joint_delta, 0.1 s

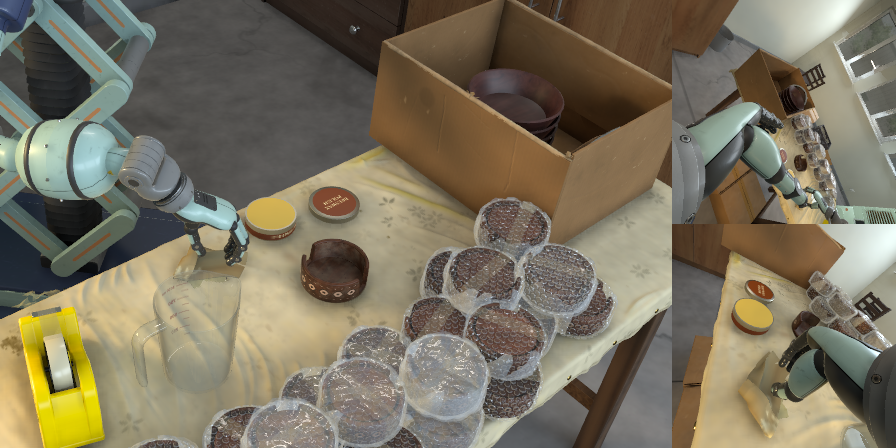R joints -11 54 26 96 70 -68 -25, 441 -554 41, 0 0 -100, 97 24 0, 28, tips 17 29 125, 21 71 125, 4 72 126, -12 72 122. L joints 54 54 -40 141 59 -54 134, 442 46 363, 5 -99 -12, -92 -10 39, 96, tips 15 12 123, 21 -106 124, 4 -106 125, -13 -107 122. Torso joints 332. Camera 630 -1626 1061, 0 75 -66, 99 7 9

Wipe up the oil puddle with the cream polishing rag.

R503494491491497510492499t500500500i500500500m500500500r500500500
